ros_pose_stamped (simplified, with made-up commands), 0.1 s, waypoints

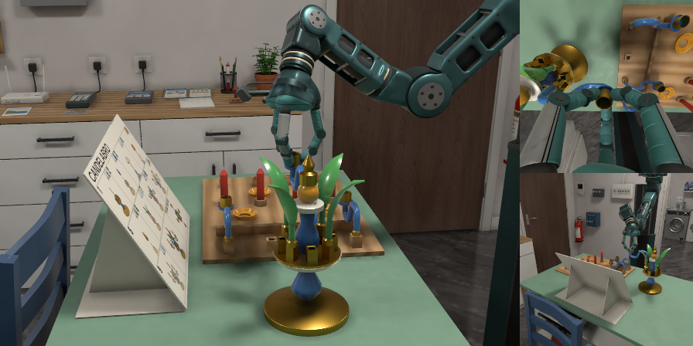R 534 -230 240, 2 2 -100, -91 -42 -2, 19, tips 0 -20 152, 13 7 151, -16 9 151. Base. Camera 1269 541 571, -61 -72 -32, -76 65 -1
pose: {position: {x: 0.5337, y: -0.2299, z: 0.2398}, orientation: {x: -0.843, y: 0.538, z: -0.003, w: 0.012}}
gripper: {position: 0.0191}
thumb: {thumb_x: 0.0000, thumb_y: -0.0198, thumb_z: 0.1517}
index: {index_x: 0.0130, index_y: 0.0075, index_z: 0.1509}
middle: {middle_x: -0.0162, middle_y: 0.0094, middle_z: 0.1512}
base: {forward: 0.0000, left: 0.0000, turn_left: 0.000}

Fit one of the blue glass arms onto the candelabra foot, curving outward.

pose: {position: {x: 0.5335, y: -0.2270, z: 0.2338}, orientation: {x: -0.843, y: 0.538, z: -0.002, w: 0.015}}
gripper: {position: 0.0041}
thumb: {thumb_x: 0.0000, thumb_y: 0.0040, thumb_z: 0.1388}
index: {index_x: -0.0130, index_y: -0.0085, index_z: 0.1323}
middle: {middle_x: 0.0108, middle_y: -0.0092, middle_z: 0.1312}
